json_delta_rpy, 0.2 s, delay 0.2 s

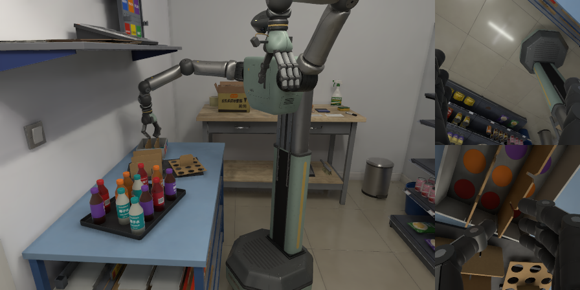R 576 -497 135, -11 -2 -99, -98 -19 11, 25, tips 0 -22 145, 23 20 147, 0 20 146, -23 20 146. L 386 456 541, 0 0 -100, 0 -100 0, 126, tips 0 76 145, 23 -74 147, 0 -74 147, -23 -74 147. Base. Camera 948 1180 636, -42 -85 -32, -90 45 -1

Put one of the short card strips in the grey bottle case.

{"right": {"position": {"x": 16.4, "y": 22.3, "z": -0.6}, "rotation": {"roll": 0.0, "pitch": 0.2, "yaw": 14.7}}}
